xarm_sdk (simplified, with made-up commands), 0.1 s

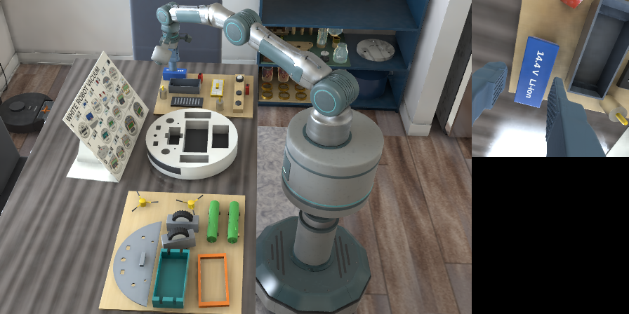R 614 -475 836, 0 1 -100, 5 100 1, 53. Base. Camera 337 1475 2103, 0 -74 -67, -100 -2 2
arm.set_servo_cartesian([613.7, -475.4, 835.7, 179.5, -0.3, 176.9])
arm.set_gripper_position(501)
base.move(0.0, 0.0, 0.0)

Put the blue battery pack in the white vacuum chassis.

arm.set_servo_cartesian([613.7, -475.7, 835.1, 179.2, 0.1, 176.9])
